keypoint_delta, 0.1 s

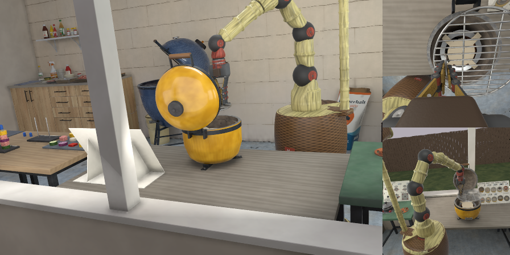R 117 360 1867, 2 100 0, -89 2 45, 4. Base. Camera 671, -3 25 97, 99 11 0

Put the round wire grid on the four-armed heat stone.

R521528485495500504503500500
